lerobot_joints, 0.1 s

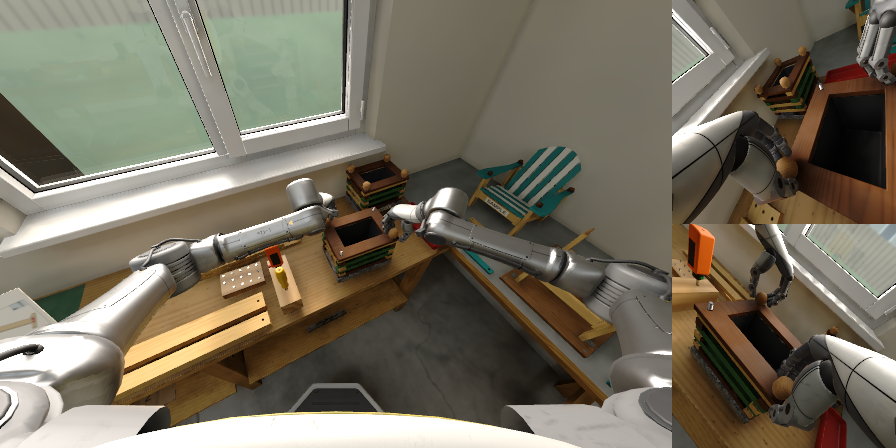R joints 36 55 -55 113 46 -51 23, 614 -202 187, 1 0 -100, 76 65 1, 39, tips 14 23 134, 25 78 135, 7 78 136, -11 79 132. L joints 46 29 -60 99 26 -70 54, 669 31 191, -1 -1 -100, -95 33 1, 32, tips 15 -26 134, 25 -75 136, 6 -74 136, -12 -72 132. Torso joints 851. Base. Head 0 49. Camera 135 -1 786, 66 0 -75, 0 -100 0
{"right_j1.pos": 36.4, "right_j2.pos": 55.4, "right_j3.pos": -54.7, "right_j4.pos": 112.9, "right_j5.pos": 46.5, "right_j6.pos": -51.0, "right_j7.pos": 23.3, "right_grip.pos": 38, "right_thumb_x.pos": 14.0, "right_thumb_y.pos": 22.8, "right_thumb_z.pos": 134.1, "right_index_x.pos": 25.0, "right_index_y.pos": 78.3, "right_index_z.pos": 135.3, "right_middle_x.pos": 6.6, "right_middle_y.pos": 78.4, "right_middle_z.pos": 135.6, "right_ring_x.pos": -11.1, "right_ring_y.pos": 79.0, "right_ring_z.pos": 131.7, "left_j1.pos": 46.5, "left_j2.pos": 28.9, "left_j3.pos": -59.7, "left_j4.pos": 98.6, "left_j5.pos": 25.8, "left_j6.pos": -70.3, "left_j7.pos": 53.9, "left_grip.pos": 31, "left_thumb_x.pos": 14.5, "left_thumb_y.pos": -25.9, "left_thumb_z.pos": 134.2, "left_index_x.pos": 25.1, "left_index_y.pos": -74.9, "left_index_z.pos": 135.6, "left_middle_x.pos": 6.1, "left_middle_y.pos": -73.9, "left_middle_z.pos": 135.5, "left_ring_x.pos": -11.7, "left_ring_y.pos": -72.0, "left_ring_z.pos": 131.7, "t1.pos": 850.6, "forward.pos": 0.0, "left.pos": 0.0, "turn_left.pos": 0.0, "pan.pos": -0.1, "tilt.pos": 48.6}

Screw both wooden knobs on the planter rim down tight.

{"right_j1.pos": 36.4, "right_j2.pos": 55.4, "right_j3.pos": -54.7, "right_j4.pos": 112.9, "right_j5.pos": 46.4, "right_j6.pos": -51.1, "right_j7.pos": 23.3, "right_grip.pos": 38, "right_thumb_x.pos": 14.6, "right_thumb_y.pos": 22.8, "right_thumb_z.pos": 134.2, "right_index_x.pos": 25.1, "right_index_y.pos": 78.4, "right_index_z.pos": 135.3, "right_middle_x.pos": 6.7, "right_middle_y.pos": 78.4, "right_middle_z.pos": 135.7, "right_ring_x.pos": -11.0, "right_ring_y.pos": 78.4, "right_ring_z.pos": 131.6, "left_j1.pos": 44.9, "left_j2.pos": 22.1, "left_j3.pos": -57.9, "left_j4.pos": 96.0, "left_j5.pos": 14.7, "left_j6.pos": -84.8, "left_j7.pos": 71.1, "left_grip.pos": 29, "left_thumb_x.pos": 14.0, "left_thumb_y.pos": -25.6, "left_thumb_z.pos": 133.7, "left_index_x.pos": 25.3, "left_index_y.pos": -74.7, "left_index_z.pos": 135.7, "left_middle_x.pos": 6.1, "left_middle_y.pos": -68.9, "left_middle_z.pos": 135.5, "left_ring_x.pos": -11.7, "left_ring_y.pos": -69.3, "left_ring_z.pos": 131.7, "t1.pos": 850.6, "forward.pos": 0.2, "left.pos": -0.1, "turn_left.pos": 0.0, "pan.pos": -0.2, "tilt.pos": 48.6}
